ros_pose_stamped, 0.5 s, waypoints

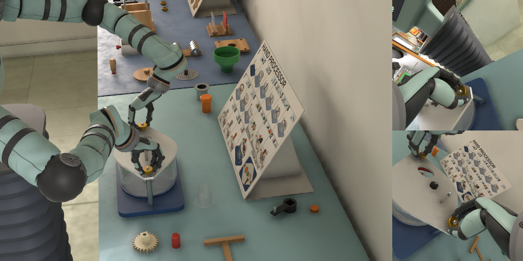R 414 -104 137, -1 0 -100, 91 41 -1, 19, tips 12 24 104, 20 55 105, 5 55 105. L 414 106 136, 0 -1 -100, 91 43 0, 19, tips 15 -23 104, 19 -55 105, 4 -54 105. Base. Camera 401 -1394 1082, 9 83 -55, 99 -13 -4
right_pose: {position: {x: 0.4136, y: -0.1042, z: 0.1368}, orientation: {x: -0.542, y: -0.841, z: 0.001, w: 0.004}}
right_gripper: {position: 0.0191}
right_thumb: {thumb_x: 0.0123, thumb_y: 0.0235, thumb_z: 0.1041}
right_index: {index_x: 0.0201, index_y: 0.0553, index_z: 0.1048}
right_middle: {middle_x: 0.0054, middle_y: 0.0552, middle_z: 0.1047}
left_pose: {position: {x: 0.4143, y: 0.1058, z: 0.1359}, orientation: {x: 0.536, y: 0.844, z: -0.003, w: 0.001}}
left_gripper: {position: 0.0189}
left_thumb: {thumb_x: 0.0146, thumb_y: -0.0229, thumb_z: 0.1044}
left_index: {index_x: 0.0191, index_y: -0.0554, index_z: 0.1051}
left_middle: {middle_x: 0.0044, middle_y: -0.0536, middle_z: 0.1049}
base: {forward: 0.0000, left: 0.0000, turn_left: 0.000}

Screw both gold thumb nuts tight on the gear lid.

right_pose: {position: {x: 0.4135, y: -0.1040, z: 0.1365}, orientation: {x: -0.460, y: -0.888, z: 0.003, w: 0.001}}
right_gripper: {position: 0.0214}
right_thumb: {thumb_x: 0.0122, thumb_y: 0.0224, thumb_z: 0.1041}
right_index: {index_x: 0.0201, index_y: 0.0563, index_z: 0.1048}
right_middle: {middle_x: 0.0055, middle_y: 0.0563, middle_z: 0.1047}
left_pose: {position: {x: 0.4136, y: 0.1067, z: 0.1366}, orientation: {x: 0.458, y: 0.889, z: 0.000, w: 0.001}}
left_gripper: {position: 0.0212}
left_thumb: {thumb_x: 0.0145, thumb_y: -0.0217, thumb_z: 0.1044}
left_index: {index_x: 0.0190, index_y: -0.0564, index_z: 0.1050}
left_middle: {middle_x: 0.0043, middle_y: -0.0547, middle_z: 0.1050}
base: {forward: 0.0002, left: 0.0000, turn_left: 0.000}
